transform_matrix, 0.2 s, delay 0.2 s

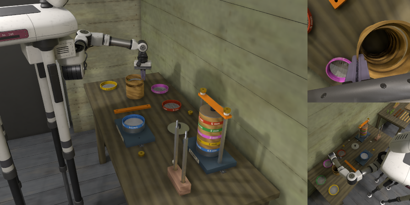R 747 200 900, 1 -1 -100, -82 57 -1, 2. Base. Camera -88 -1309 1673, 45 75 -49, 85 -52 0
matrix: -0.566 -0.824 0.007 0.747 -0.824 0.566 -0.007 0.200 0.002 -0.009 -1.000 0.900; gripper: 0.002
base: 0.000 0.000 0.000

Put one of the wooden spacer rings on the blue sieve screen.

matrix: -0.525 -0.851 0.002 0.701 -0.851 0.525 -0.003 0.117 0.002 -0.003 -1.000 0.909; gripper: 0.000
